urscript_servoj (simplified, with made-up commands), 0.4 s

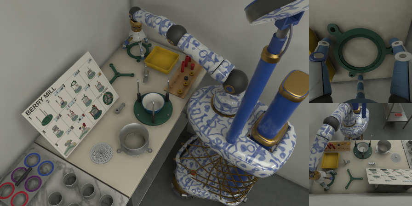R joints -4 70 -24 41 24 72 14, 704 -42 19, 0 0 -100, 90 -44 0, 142, tips 0 -82 147, 71 41 146, -71 41 147. Torso joints 557. Base. Camera -193 838 1222, 38 -44 -82, -75 -66 1
servoj([-0.0740, 1.2300, -0.4164, 0.7081, 0.4102, 1.2571, 0.2465])
rq_move(0)
set_thumb([0.000, -0.082, 0.147])
set_index([0.071, 0.041, 0.146])
set_middle([-0.071, 0.041, 0.147])
set_torso([0.557])
set_base([0.000, 0.000, 0.0000])

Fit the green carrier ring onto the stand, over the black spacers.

servoj([-0.0743, 1.2373, -0.4141, 0.7136, 0.4113, 1.2422, 0.2454])
rq_move(24)
set_thumb([0.000, -0.073, 0.146])
set_index([0.061, 0.035, 0.147])
set_middle([-0.062, 0.036, 0.147])
